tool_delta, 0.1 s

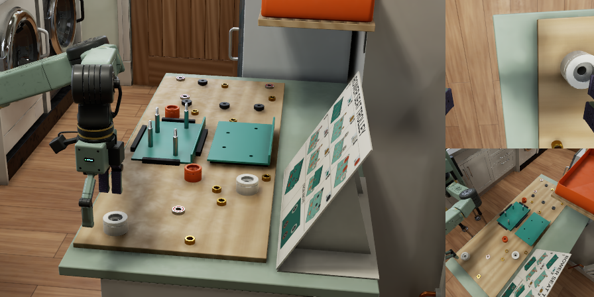R -213 686 1206, 0 100 0, 17 0 99, 120. Base. Camera 796, 1 42 91, 100 -2 0

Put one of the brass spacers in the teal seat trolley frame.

hold
